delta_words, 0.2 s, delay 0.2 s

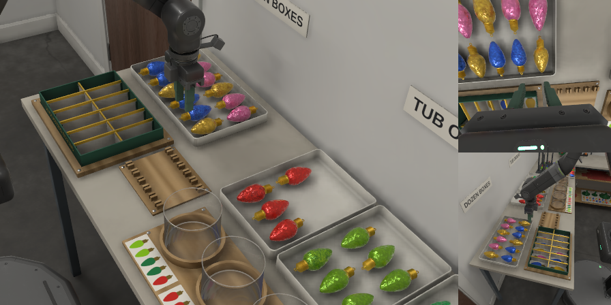R -74 857 1170, 0 100 0, 53 0 -85, 38. Base. Camera 1722, 3 66 75, 100 -4 0

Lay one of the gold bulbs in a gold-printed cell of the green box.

R right 76 down 16 away 24 tipaway 0 B500500500
